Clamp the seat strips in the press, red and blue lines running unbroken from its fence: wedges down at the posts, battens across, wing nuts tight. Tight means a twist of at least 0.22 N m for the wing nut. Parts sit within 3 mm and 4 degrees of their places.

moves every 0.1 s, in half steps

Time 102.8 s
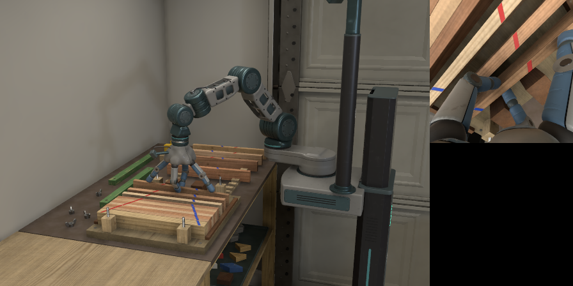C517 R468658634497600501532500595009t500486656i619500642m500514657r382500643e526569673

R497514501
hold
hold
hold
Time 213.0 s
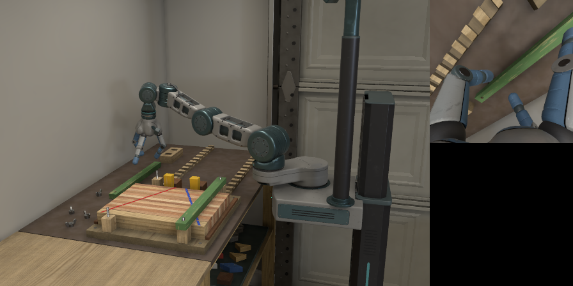C517 R431649711494599512405491530046t500467657i624500638m500533658r376500638e493607674

R472536481492502497500t500507498i497500503m500489496r503500503e481502513
R459548471489502495500t500504499i499500500m500494498r501500501e469506517
R456552472487500494500t500500501i501500499m500501500r499500500e468506514
R459552471487500494500t500497501m500505502
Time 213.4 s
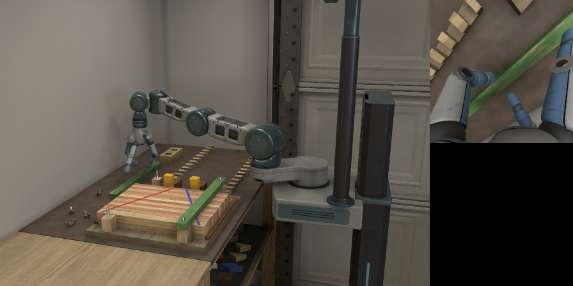C517 R423658705498600505405496531036t500471657i623500639m500526656r377500639e488608677

R466548476489500495500i501500499r499500499
R478542487
R490536493
R496532495
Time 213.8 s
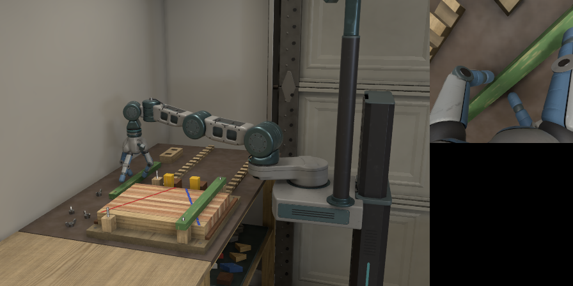C517 R419668702500600500405500531043t500469657i624500638m500531657r376500638e484611678

R498530499499500502500
R499520502
hold
hold
Rt500505500m500495500
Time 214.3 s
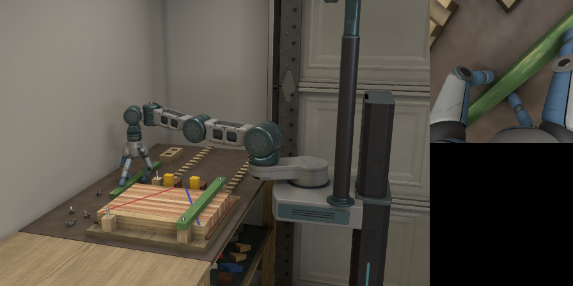C517 R418672702500600500405500531043t500469657i624500638m500531657r376500638e484615678

hold
Rm500495500
Rt500505500m500495500
Rt500505500m500495500
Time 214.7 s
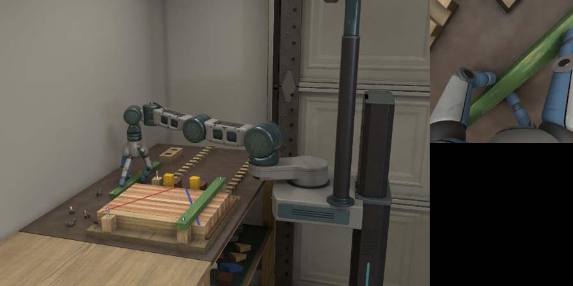C517 R418672702500600500405500531032t500474657i624500638m500525657r376500638e484615678

Rm500495500
Rt500503498m500494497r501500501
Rt500511494i496500504m500482490r505500504
Rt500519490i493500506m500471483r507500506
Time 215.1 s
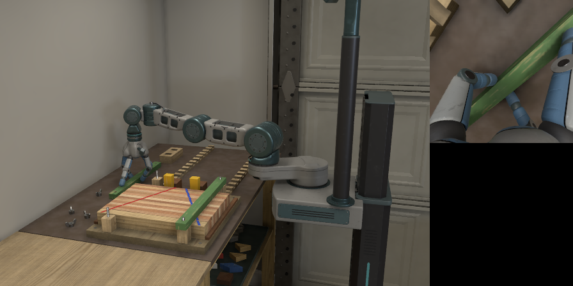C517 R418672702500600500405500531027t500477657i622500640m500523657r378500639e484615678

Rt500520489m500469481
R500496500t500520489i493500506r507500505
R501482498r507500505
R503466499
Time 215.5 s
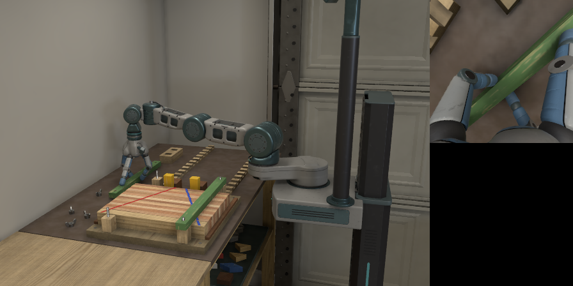C517 R418670702500600500405500531026t500478656i621500641m500522657r379500640e484614678

R508448496i492500506r507500505
R512436489
R522426476
R530420460
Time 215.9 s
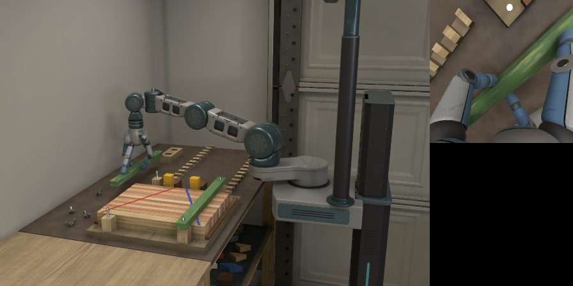C517 R422656698499600500405500531026t500478656i620500642m500522657r379500640e487602676

R534420448
R532428437
R523452421
R515476405
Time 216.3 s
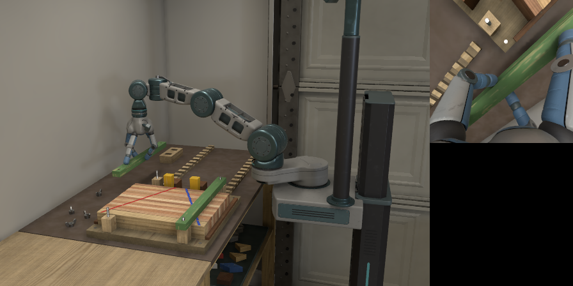C517 R427643684499600500405499531026t500478656i620500642m500522657r379500640e493588664

R509492396
R509496396
R508496398
R508496398
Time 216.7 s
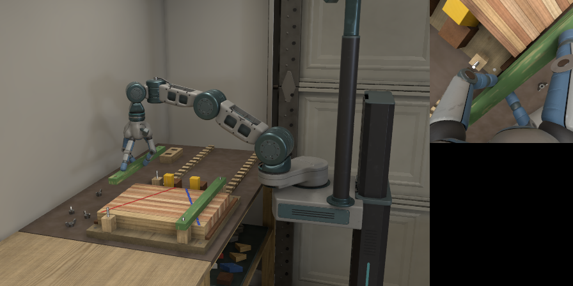C517 R429642662499600500405500531026t500478656i620500642m500522657r379500640e496586649

R506498397
R506496397
R508496398
R506496400
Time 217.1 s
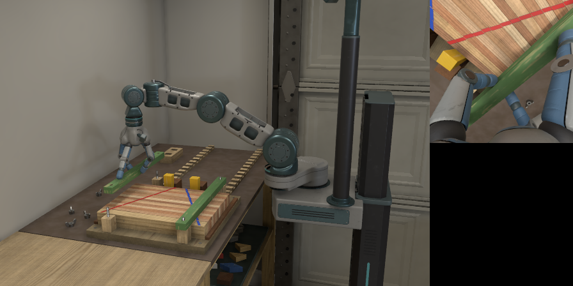C517 R430642640500600500405500532026t500478656i620500642m500522657r379500640e499586636

R506498400
R505500406
R505510430500498500500
R502518458
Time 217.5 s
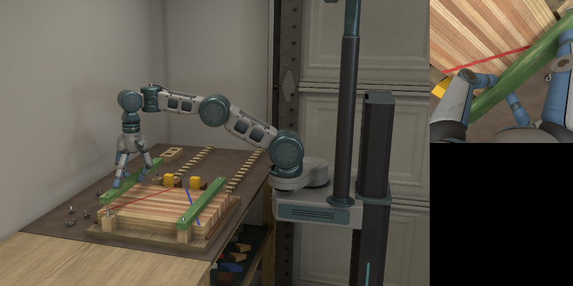C517 R431643623500600500405500531026t500478656i620500642m500522657r379500640e500586625

R503514482
R501504496
hold
hold
hold
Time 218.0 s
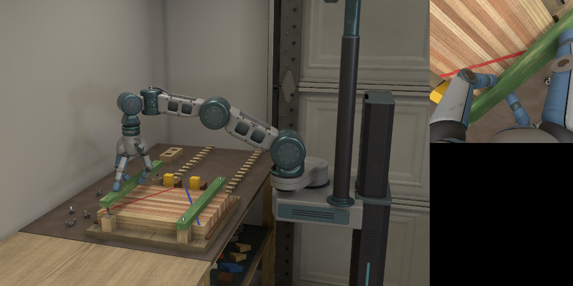C517 R431645621500600500405500531026t500478656i620500642m500522657r379500640e501588624

hold
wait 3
R502502501
R502506501
R502508501501502498500
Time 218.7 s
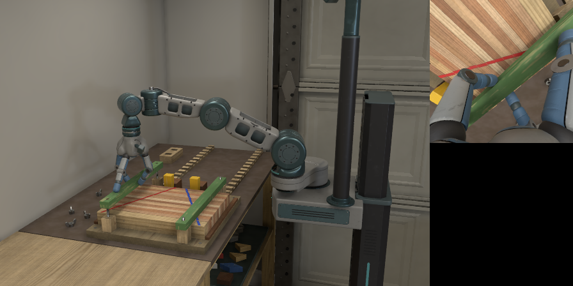C517 R431645621500600500405500531026t500478656i620500642m500522657r379500640e501589624

R500510500
R500512500
R502510501
R502510501
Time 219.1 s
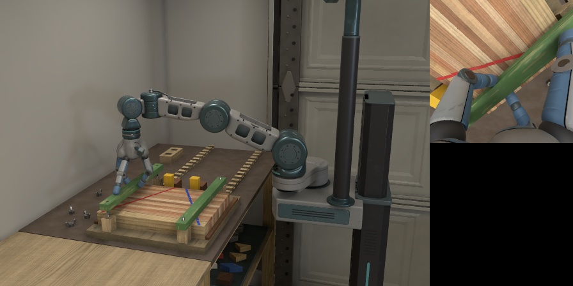C517 R431648621500600500405500531026t500478656i620500641m500522657r380500641e501591623

R502514501
R501514503
R501510503
R502510501
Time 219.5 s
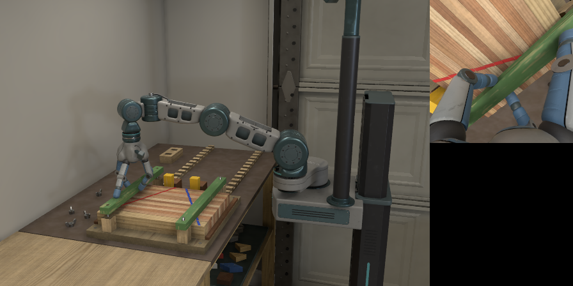C517 R431650621500600500405500531026t500478656i620500641m500522657r380500641e500594623

R502512501
R502512501500500500500
R501512503
R501512503
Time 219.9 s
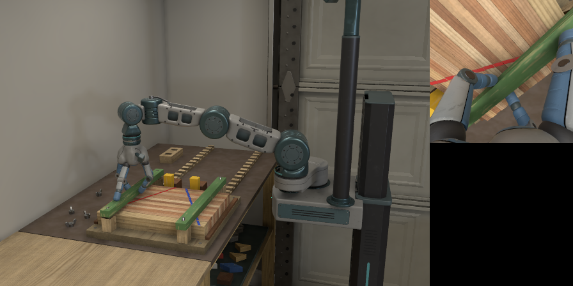C517 R431653621500600500405500531026t500478656i620500641m500522657r380500641e501596623

R501512503
R502512501
R502510501
hold
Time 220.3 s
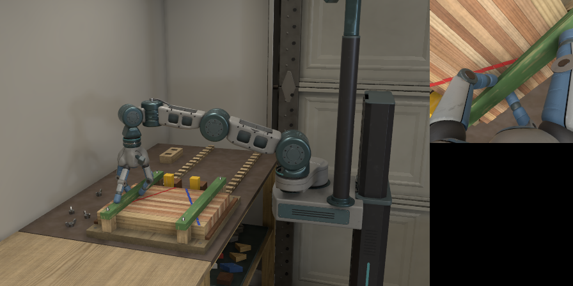C517 R431654621500600500405500531026t500478656i620500641m500522657r380500641e501598623

R501506503t500519491i493500505m500469481r507500505
hold
R500500500
hold
hold
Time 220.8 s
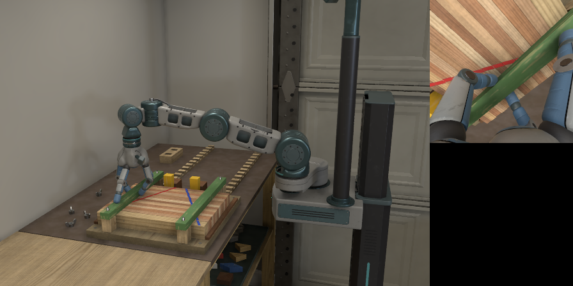C517 R431654621500600500405500531026t500478657i620500641m500522657r380500641e500598623

hold
R501500503
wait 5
R500498500
hold
hold
hold
Rt500518491i495500504m500470482r505500503
R501500503t500509496i497500502m500485493r503500502
R501498503t500499500i499500500m500501500r500500501
R501476503499500497500t500498500i499500500m500502500r499500500
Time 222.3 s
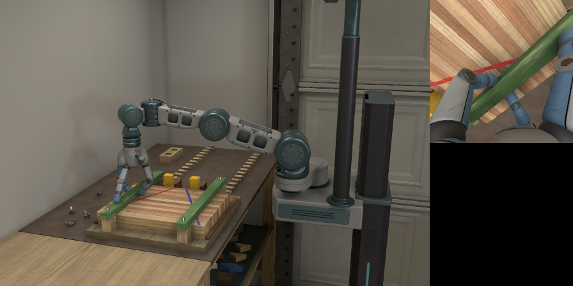C517 R431654621500600500405500531027t500477657i620500641m500523657r380500641e500598623

R502450504t500496500m500504500r500500501
R511430508500500500500t500492500i502500499m500508500r499500499
R525426513i503500498r498500498
R549436527i503500498r497500498
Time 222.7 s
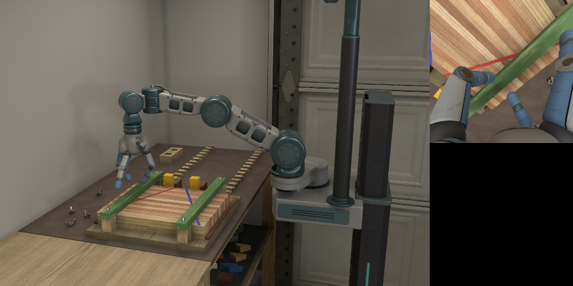C517 R433642623501600500405501531042t500470657i621500640m500530657r379500641e503585624

R570450544
R584460551i502500499r498500499
R586466552500500500500r499500499
R586470552i501500499
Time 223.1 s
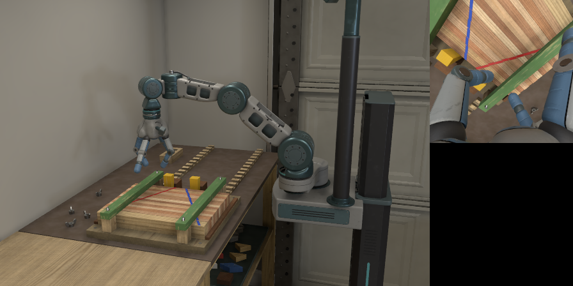C517 R447633631500600500405500531046t500468657i623500639m500532657r377500639e518576626

R584470551
R570474544
R549482531
R526492515
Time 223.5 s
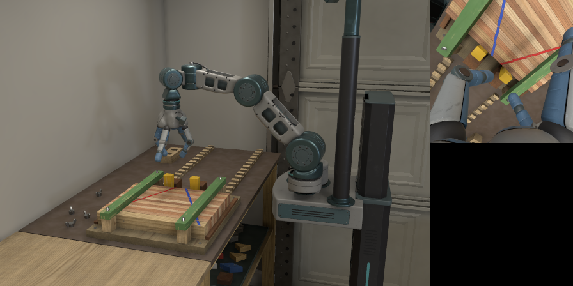C517 R464627641500600500405500531046t500468657i624500638m500532657r376500638e531570628

hold
R502500501
hold
hold
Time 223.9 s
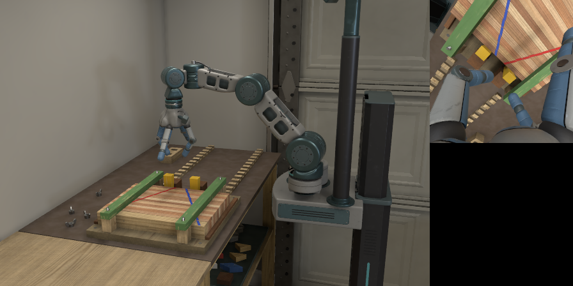C517 R465627642500600500405500531046t500468657i624500638m500532657r376500638e531570628

B495500506
B486500517
B475499528
R505496496 B465499534
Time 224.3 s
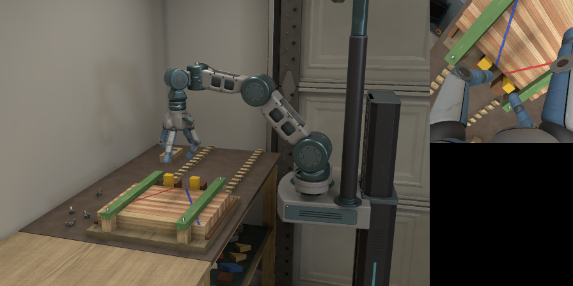C517 R471627632501600500403501525046t500468657i624500638m500532657r376500638e538570622

B457499540
R502500501 B450499550
B444498561
R502498497 B439497569
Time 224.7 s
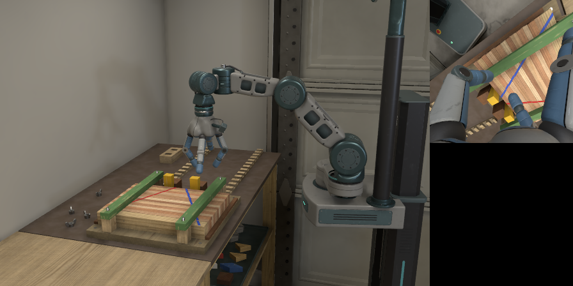C517 R496627608501600500400501510046t500468657i624500638m500532657r376500638e564570609

R501498498500498500500 B436497574
B434496575
B435496575
R502498501 B437496574
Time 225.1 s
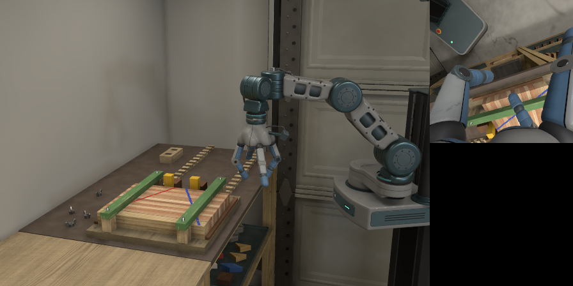C517 R536627580501600500401501485046t500468657i624500638m500532657r376500638e601570597

B440497569
B445497564
B451498557
B459498548
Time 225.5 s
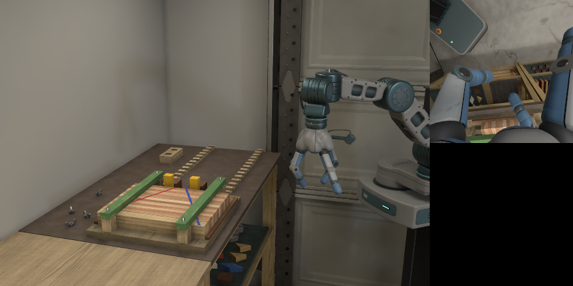C517 R575626565501600500406501466046t500468657i624500638m500532657r376500638e635570594

B468499537
R496502502 B478499526
B488500513
R494502501 B498500507
